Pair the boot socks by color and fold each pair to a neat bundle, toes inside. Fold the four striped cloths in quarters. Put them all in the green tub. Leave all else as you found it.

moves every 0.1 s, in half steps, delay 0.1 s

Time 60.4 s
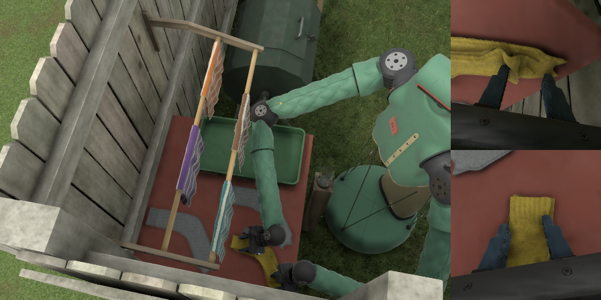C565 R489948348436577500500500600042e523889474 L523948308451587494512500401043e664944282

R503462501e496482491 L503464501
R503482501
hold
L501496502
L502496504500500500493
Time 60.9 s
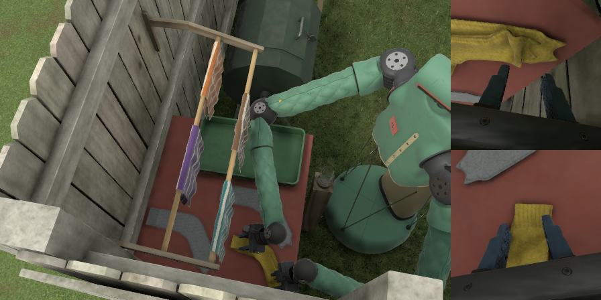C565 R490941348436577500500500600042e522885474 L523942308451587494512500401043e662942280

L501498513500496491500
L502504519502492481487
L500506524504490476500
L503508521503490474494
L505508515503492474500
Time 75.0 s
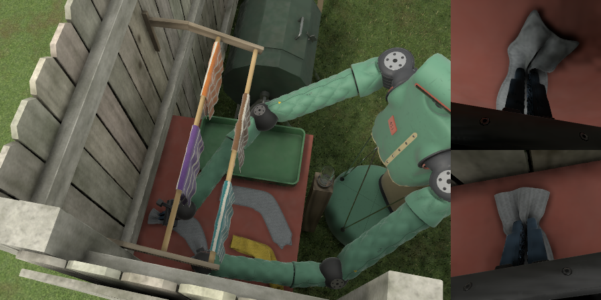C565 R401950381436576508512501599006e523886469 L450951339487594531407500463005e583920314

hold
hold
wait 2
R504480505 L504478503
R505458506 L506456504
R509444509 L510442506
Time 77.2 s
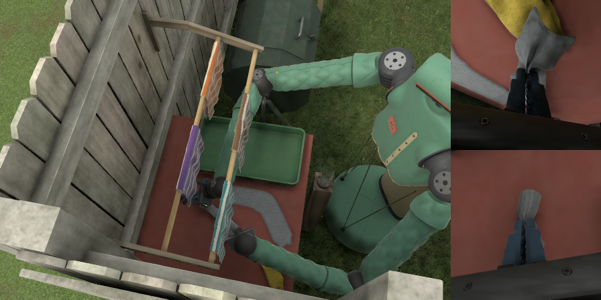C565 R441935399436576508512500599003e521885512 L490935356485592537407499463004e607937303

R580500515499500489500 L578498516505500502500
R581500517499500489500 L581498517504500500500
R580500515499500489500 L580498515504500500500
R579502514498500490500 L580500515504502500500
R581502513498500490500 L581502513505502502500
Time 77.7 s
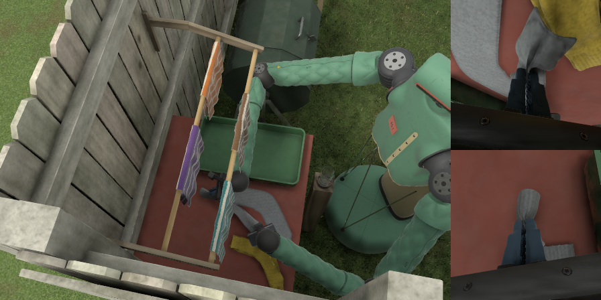C565 R461935403443582507513500599003e524887521 L510935361483590541407500462004e623942296

R582502510499500489500 L583502512505500502500
R581502508499500489500e507510510 L584502509504500500500e561522489
R579504507499500489500 L579502507504500500500
R552502507 L551500505
hold
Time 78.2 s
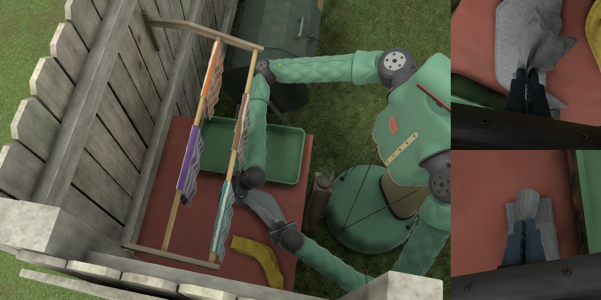C565 R481936406450586506512500599003e526890527 L531936363482588544407500462004e640947292

L501498502
hold
hold
hold
R505494502 L504496503
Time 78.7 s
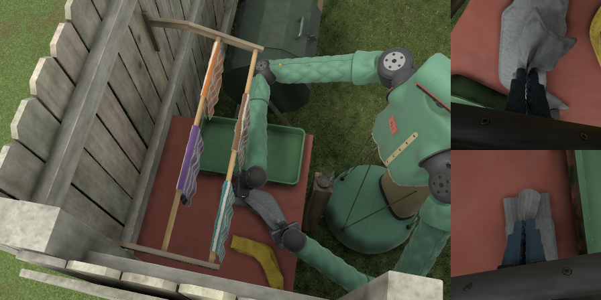C565 R482937406450587506513500599003e526891527 L531937363482588545407500462004e642947291

L504496503
hold
hold
hold
hold
R508474507 L508476507
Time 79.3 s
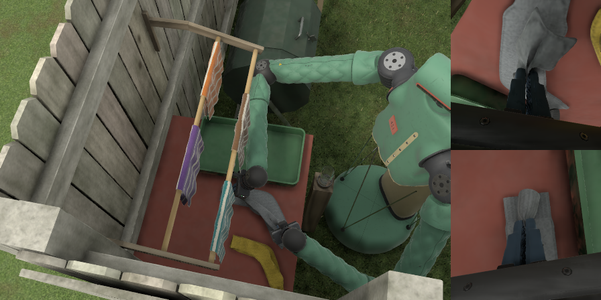C565 R482936406450586506513500599003e526891527 L532936363482588545407500462004e642947291

R513454514 L513454514
R518446520 L518446520e473476486
R521454521 L522454523e477464471
R522462523 L522464523e483472477
R524474524 L524474524
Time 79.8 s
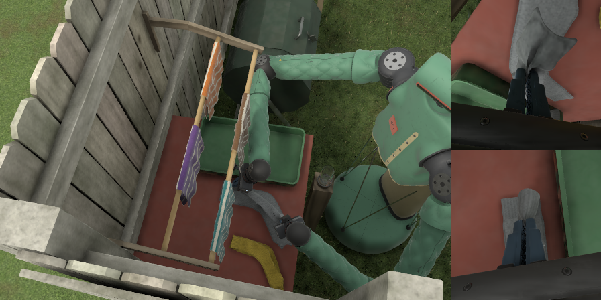C565 R486926409450586506512500599003e526887530 L535927367482588544407500462004e639942288

R528484531 L530484530
R536490538 L536490538
R541492545 L542492547
R542494547 L542492547
R536494538 L536494538
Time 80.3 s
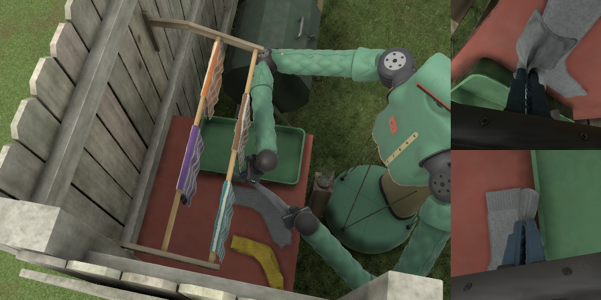C565 R494923418450586506512500599003e529886539 L544924376482588544407500462004e638942288

R526498527 L526498527
R515504513 L513504514
R505510506 L504510505
R503516501 L502516499
R502520499e501506497 L503520501e512512507
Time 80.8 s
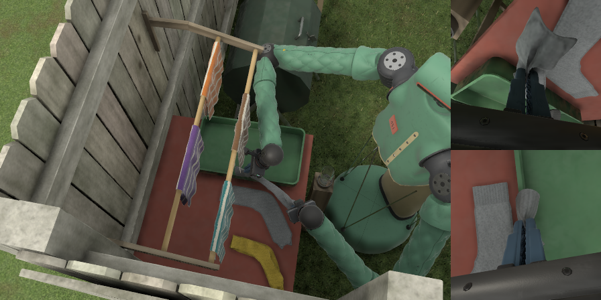C565 R498925423450586506513500599003e531887545 L548925381482588545407500462004e639944290

R502514499 L503514501
hold
hold
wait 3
R500498500 L502498499
hold
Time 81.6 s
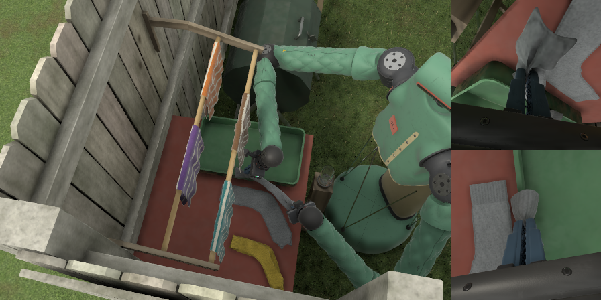C565 R498928423450586506513500599003e531887545 L548928381482588545407500462004e641946290

hold
R503498501
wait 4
R499502498 L498502496
R495508494 L495508494
R493512490 L491512491
R490510489 L490512489
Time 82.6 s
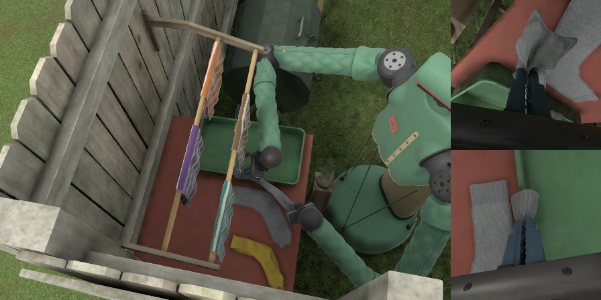C565 R497929422450587506513500599003e531888544 L547929380482588545407500462004e642946290

R489508485 L489510485
R485508483 L486508484
R484510479 L483510482
R481510478 L481510478
R479512479 L480512476
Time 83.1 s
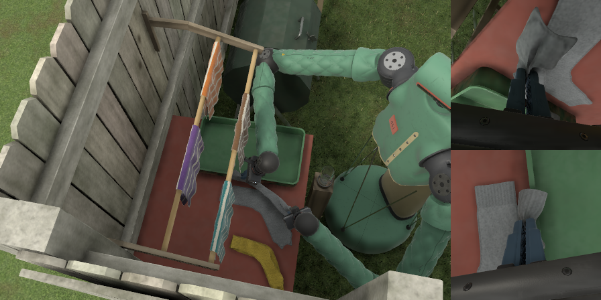C565 R494932418450587506513500599003e530890540 L543932376482588545407500462004e643945289

R478514477 L478514477
R478520477 L478520477
R478526477 L477526475
R480530476 L480530476
R481532478 L481532478e505508506
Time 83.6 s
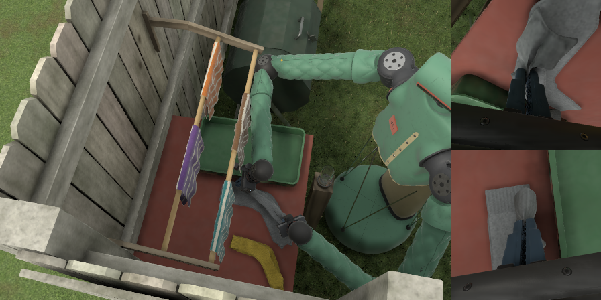C565 R488938412450587507513500599003e529892533 L537938369482588545407500462004e645944287

R485532483 L483532483
R487532486 L487532486
R490530489498500501500 L490528489
R492526493 L492526493
R496514497 L496516497
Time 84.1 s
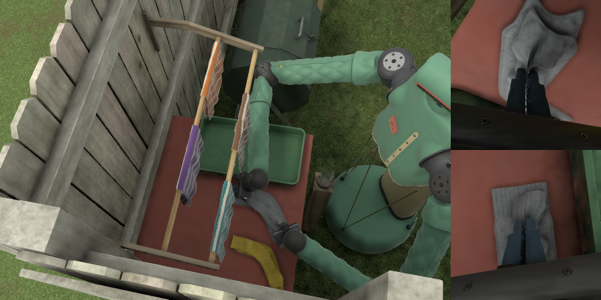C565 R483947406450587506513500599003e529896528 L533947364482588545407500462004e647945287

hold
hold
hold
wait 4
L502496504
hold
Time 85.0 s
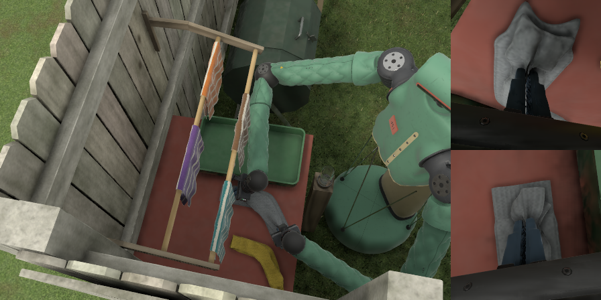C565 R483949406450586506513500599003e529897527 L532949364482588545407500462004e648945287

hold
hold
R499504503e497498493 L502504504
R499508503500500500510 L504510505500500500510
R499506503500500500507 L504508503500500500505
hold
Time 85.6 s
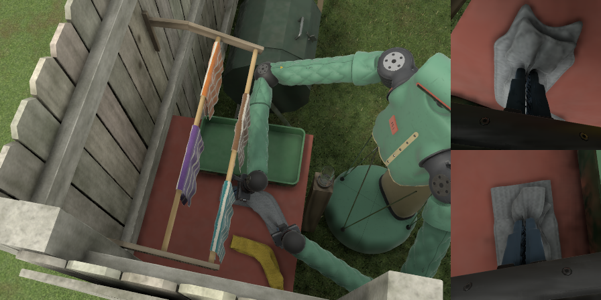C565 R482950406450586506513500599003e529897527 L533951364482588545407500462005e648946288

hold
R501502502500500500497
hold
R501502502500500500512 L501500502500500500509
hold
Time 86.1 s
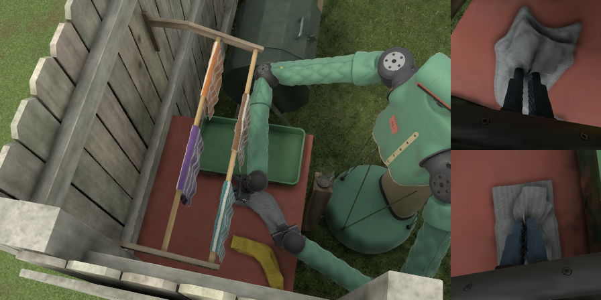C565 R482950406450586506513500599006e529897527 L533951364482588545407500462008e649946288

hold
hold
hold
hold
hold
hold
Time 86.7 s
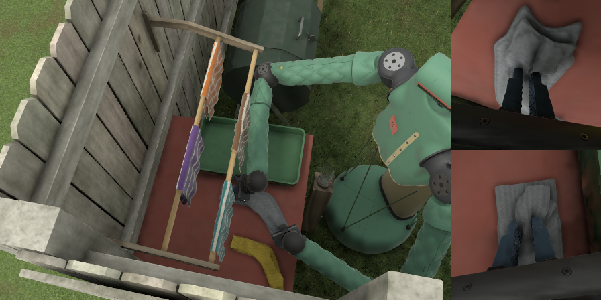C565 R482950406450586506513500599018e529897527 L533951364482587545407500462010e649946288

R502502504499500498510 L502500504498500501510
hold
R502502504500500500500
hold
R502502504500500500509 L501500502500500500509
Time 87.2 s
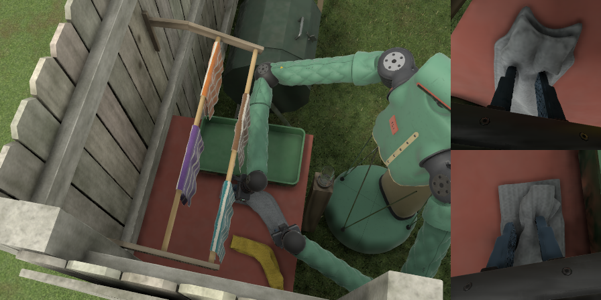C565 R482950406450587506513500599028e529897527 L533951364482588544407500463026e649946288

hold
R502502504500500500510 L501500502500500500509
hold
R501502502500500500503 L502500504500500500503
hold
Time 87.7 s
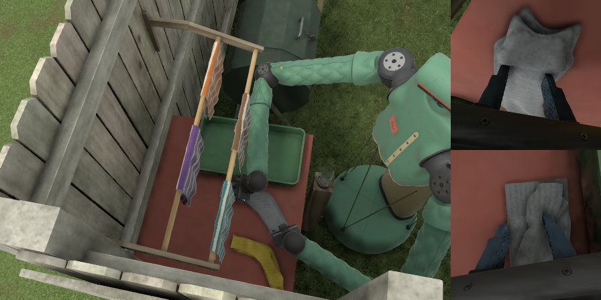C565 R482950406450586506513500599046e529897527 L533951364482588545407500463043e649946288

R502502504500500500504
hold
R502500504 L501498502
R502492504 L501488502
R502478504 L501476502500500500503
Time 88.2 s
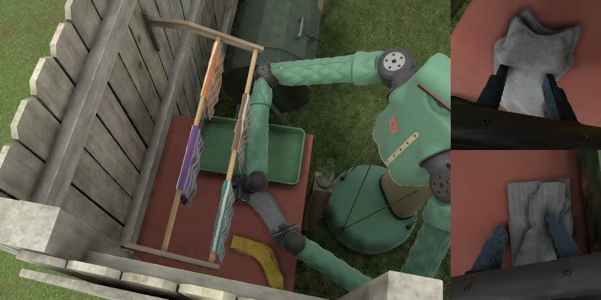C565 R482950406450586507513500599052e528897527 L533951364482587545407500463046e649946288

R502460504 L502456504
R501448502 L504446503
R501460502 L504460503
hold
hold
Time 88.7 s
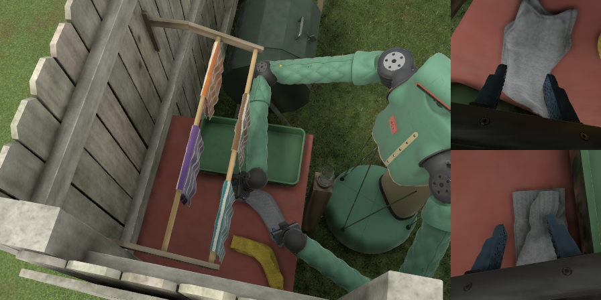C565 R482942406450586506513500599052e527893527 L533942364482587545407500463049e645943286

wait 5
R502496504
hold
hold
hold
B496500505
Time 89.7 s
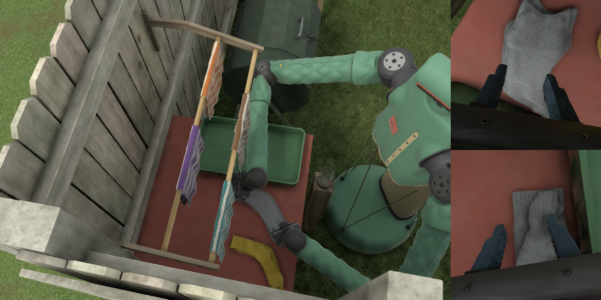C565 R482941406450586507513500599052e527893527 L533942364482587545407500463049e645944286

B483499518
B467497536
B455495551
B449494558
B450494555
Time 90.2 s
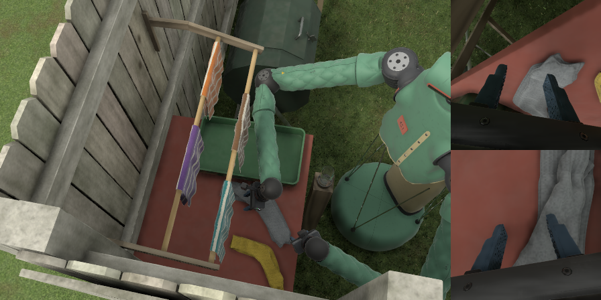C565 R500941389450586501502500600052e531893517 L555942353477588542412500453049e671943287

R495504503499500498500 B459496545
B476498527
hold
hold
hold
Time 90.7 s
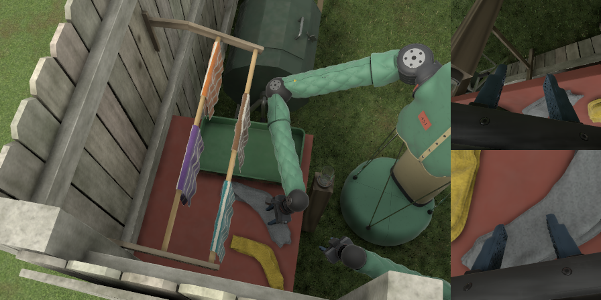C565 R520941375450587495491500600052e538894503 L579941345472587540418499443049e704944294

hold
hold
hold
hold
R498502501
